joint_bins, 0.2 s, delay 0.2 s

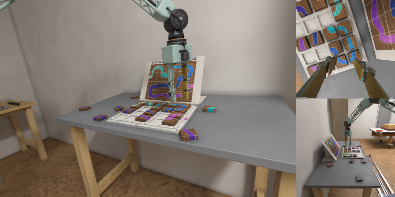R joints 44 55 74 0 50 -106, 712 -658 909, -1 0 -100, 89 -46 -1, 66. Torso joints 155. Base. Camera 20 -909 1102, 82 51 -25, 50 -86 -11

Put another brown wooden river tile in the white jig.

131 143 94 128 148 179 95 128 128 128 128
